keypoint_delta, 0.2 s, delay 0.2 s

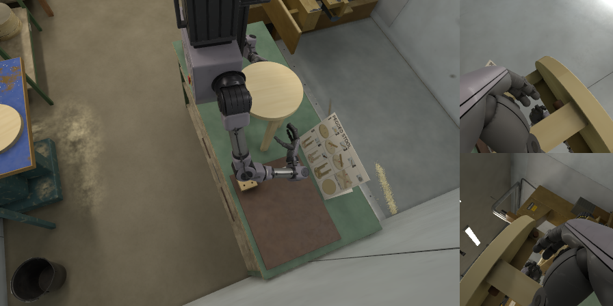R 337 1201 647, -69 -22 69, 73 -13 68, 85, tips 15 -3 124, 25 97 126, 5 97 125, -15 97 122, -38 92 108. L 229 1202 1038, -28 -22 -94, -96 12 26, 85, tips 15 3 125, 25 -97 125, 5 -97 125, -15 -97 122, -38 -95 106. Base. Camera 2409, 5 92 40, 100 -5 0

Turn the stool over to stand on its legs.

R504500493501500500500500501t500499500i500500500m500499500r500500500l500503498 L506501530494501502502496498t500500500i500500500m500500500r500501500l500500500 B500500500
